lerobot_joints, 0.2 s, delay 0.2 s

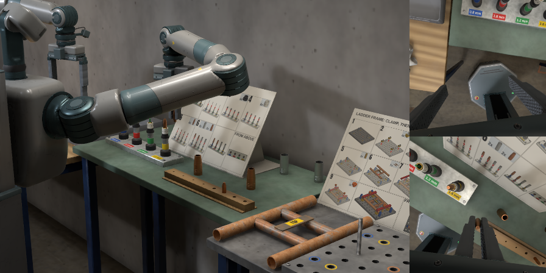R joints 112 50 -89 118 -69 100 -117, 493 -250 189, 0 -1 -100, 13 -99 1, 12. L joints 135 34 -99 128 129 -82 87, 384 119 241, 0 0 -100, 0 -100 0, 128. Torso joints 603. Base. Camera -1234 -1517 757, 80 53 -29, 55 -83 -1
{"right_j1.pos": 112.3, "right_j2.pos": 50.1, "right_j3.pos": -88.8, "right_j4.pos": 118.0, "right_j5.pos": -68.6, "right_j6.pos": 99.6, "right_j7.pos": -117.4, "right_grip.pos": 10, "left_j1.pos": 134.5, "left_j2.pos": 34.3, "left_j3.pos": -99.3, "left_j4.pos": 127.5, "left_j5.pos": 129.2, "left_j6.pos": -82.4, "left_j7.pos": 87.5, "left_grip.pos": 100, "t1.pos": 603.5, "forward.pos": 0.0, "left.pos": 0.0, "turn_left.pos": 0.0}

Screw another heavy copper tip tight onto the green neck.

{"right_j1.pos": 109.2, "right_j2.pos": 34.7, "right_j3.pos": -86.4, "right_j4.pos": 107.4, "right_j5.pos": -70.8, "right_j6.pos": 98.8, "right_j7.pos": -140.2, "right_grip.pos": 6, "left_j1.pos": 134.6, "left_j2.pos": 34.4, "left_j3.pos": -99.2, "left_j4.pos": 127.5, "left_j5.pos": 129.3, "left_j6.pos": -82.4, "left_j7.pos": 87.4, "left_grip.pos": 100, "t1.pos": 603.0, "forward.pos": 0.0, "left.pos": 0.0, "turn_left.pos": 0.0}
